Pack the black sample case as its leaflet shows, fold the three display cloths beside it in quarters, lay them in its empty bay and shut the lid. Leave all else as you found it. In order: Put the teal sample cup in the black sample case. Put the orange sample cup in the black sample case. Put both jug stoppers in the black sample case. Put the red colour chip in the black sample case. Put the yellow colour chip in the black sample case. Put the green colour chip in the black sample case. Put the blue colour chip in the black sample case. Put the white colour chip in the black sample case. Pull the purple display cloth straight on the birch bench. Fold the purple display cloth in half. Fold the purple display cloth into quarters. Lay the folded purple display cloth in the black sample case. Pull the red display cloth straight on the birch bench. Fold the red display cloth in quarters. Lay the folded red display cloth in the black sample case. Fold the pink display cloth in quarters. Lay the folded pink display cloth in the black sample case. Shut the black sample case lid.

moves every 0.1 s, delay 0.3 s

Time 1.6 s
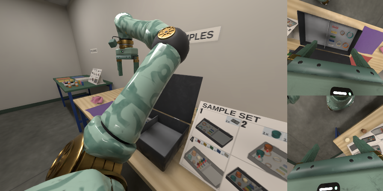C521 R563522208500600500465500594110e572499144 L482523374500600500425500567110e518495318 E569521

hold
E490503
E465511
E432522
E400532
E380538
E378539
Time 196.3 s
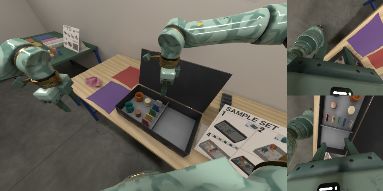C548 R524580329500600500515500599059e590514308 L422587313500600500506500600049e372533261 E488548

B522566451
B523568449
B524569449
B524570448
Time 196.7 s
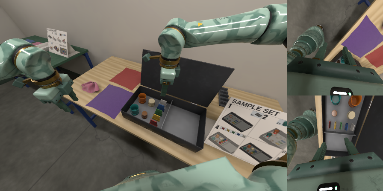C548 R524580329500600500515500599059e590514307 L423587313500600500506500600049e372533261 E488548

B524570448
B524570448
B524570448
B524569449
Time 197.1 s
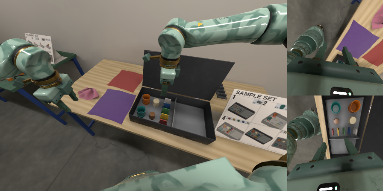C548 R524580329500600500515500599059e590514308 L423587313500600500506500600049e372533261 E488548

B523567450
B522565452
B521562454
B520559456
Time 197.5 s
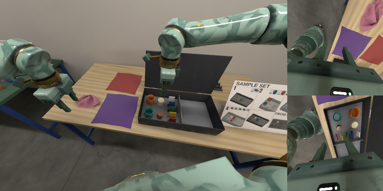C548 R524580329500600500515500599059e590514308 L423587313500600500506500600049e372533261 E488548

B519557458
B518553461
B516549464
B514545467
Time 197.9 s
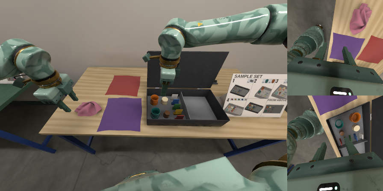C548 R524580329500600500515500599059e591514308 L423587313500600500506500600049e372533261 E488548

B513540470
B512535474
B510530478
B507525482
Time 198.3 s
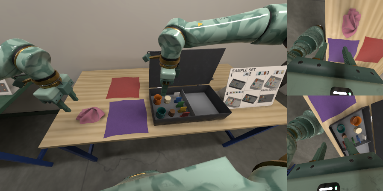C548 R524580329500600500515500599059e591514308 L423587313500600500506500600049e373533260 E488548

B505519486
B504513490
B503508494
hold
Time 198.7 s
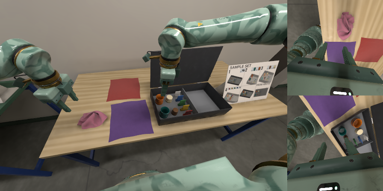C548 R524580329500600500515500599059e592514308 L423587313500600500506500600049e375533259 E488548

hold
hold
hold
hold
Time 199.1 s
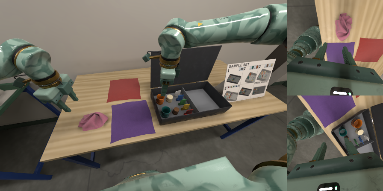C548 R524580329500600500515500599059e592514309 L423587313500600500506500600049e375533258 E488548

hold
E513506
E537515
E560525
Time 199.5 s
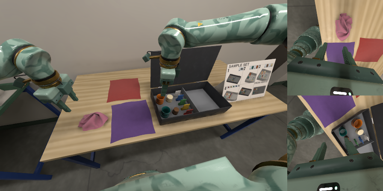C548 R524580329500600500515500599059e592514309 L423587313500600500506500600049e375533258 E488548

E566527
E550521
hold
hold
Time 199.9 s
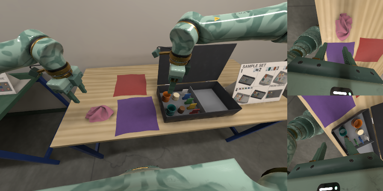C552 R539578325500600500530500595059e604513294 L437586325500600500522500598049e381532279 E497552

hold
hold
hold
hold
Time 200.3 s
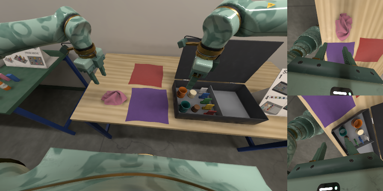C555 R551577320500600500543500590059e611511281 L450585334500600500534500594049e388531295 E505555

R499503501500499500494 L503502500500500500494
R497507502 L506506500500499500500
R495513504500497500494 L511511502500498500497
R493519506500496500500 L515515503500497500500
R490526509500494500494 L521522504500496500500
R488533511500493500500 L526527504500495500500
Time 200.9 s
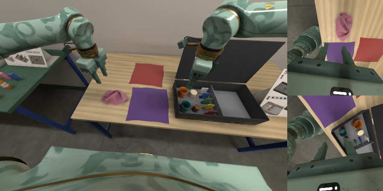C555 R551580321500600500542500591046e610513282 L452587334500600500534500594040e390532297 E505555

R487538513500492500500 L531531505501494500500
R485540514501492500500 L533533506501494500500
R484541515501491500500 L534534506500494499500
R485542514501491501500 L534535506500494499500
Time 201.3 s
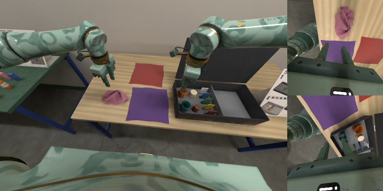C555 R546592325500600499533501594041e604520289 L462597336500600500527501596040e399539304 E505555

R486542513501492501500 L531536505501494500500
R487542512501493500500 L528536504501495500500
R489542510501494500500 L523537504501496499500
R492543507500495500500 L517539503501497499500
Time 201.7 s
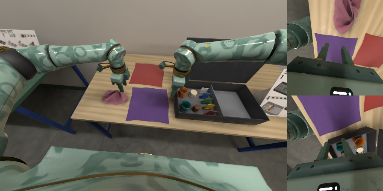C555 R540610331500600500521500598041e596531296 L476612339500600499518501598040e413549309 E505555

R495542504500497500500 L511539502501498500500
R497540502501498501500 L507538501
R499537501 L503536500501499500500
R500533500 L500533500
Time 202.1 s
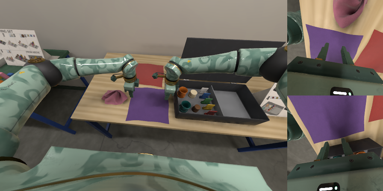C555 R536629335501600499513501599041e588543300 L485629340500600499513501599040e422559310 E505555

R500527500 L499527500
R499521499 L500522500
R500515499 L500515500
R500510500 L499509500
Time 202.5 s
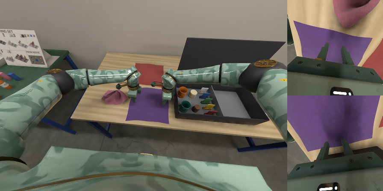C555 R535644336500600499512501599041e584553299 L487644340500600500512500599040e426568308 E505555

R500506500 L500506499
R500503500 L500504499
L500501500
hold
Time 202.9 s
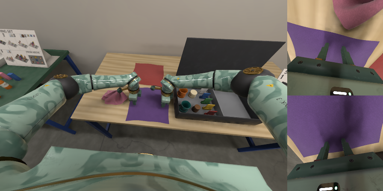C555 R535650336500600500512500599041e583557299 L486650340500600500511500599040e427570307 E505555

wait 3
R500500499
R500501499 L500501499
R500502499 L500502499
R500502500 L500502500
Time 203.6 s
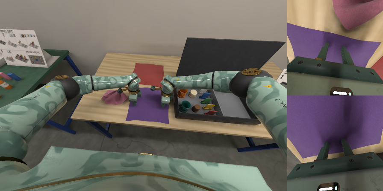C555 R535651336500600500512500599041e583557299 L487651340500600500512500599040e427571307 E505555

R500503500 L500502500
L500503500
hold
hold
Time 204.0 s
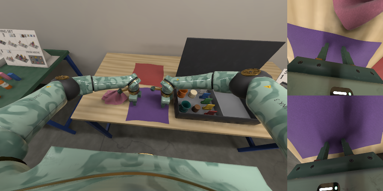C555 R535652336500600500512500599041e583557299 L487652341500600500512500599040e428571307 E505555

hold
hold
R500502500
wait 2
R500502500500500500497 L500502500500500500497
hold
R500503500500500500497 L499502500500500500497
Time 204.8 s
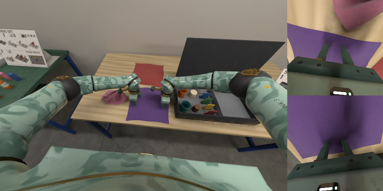C555 R535652336500600500512500599041e583557299 L487652341500600500512500599040e428571307 E505555

hold
R500502499500499500497 L499503500500500500497
hold
R500503500500500500497 L499503500500500500497
